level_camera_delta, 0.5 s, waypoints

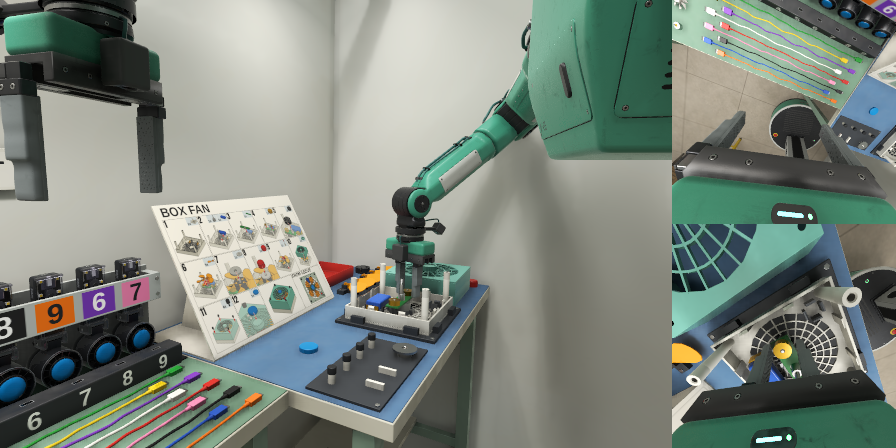R 174 282 949, -1 100 -1, 66 0 -75, 35. L -204 14 359, 0 100 0, 30 0 96, 110. Base. Camera 336, 0 13 99, 100 -1 0

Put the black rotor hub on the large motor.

R497452517500499500529 L500500499500500500500 B500500500
